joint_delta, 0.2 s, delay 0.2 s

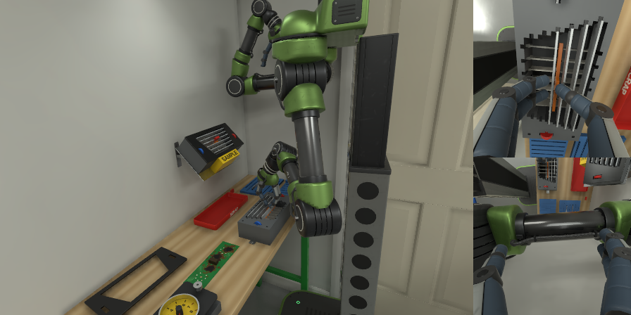R joints 2 80 130 1 111 -1, 253 -228 1514, 0 0 -100, 100 0 0, 126, tips 0 -75 146, 12 74 147, -12 74 147. L joints -62 -29 138 -32 -85 -129, 238 49 954, -1 1 -100, 99 -13 -1, 8, tips 0 13 145, 12 -12 146, -12 -12 147. Torso joints 708. Base. Camera -54 969 1471, 40 -86 -31, -92 -40 -7

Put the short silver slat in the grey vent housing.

L510704357521439466499t500500500i500500500m500500500 B500500500
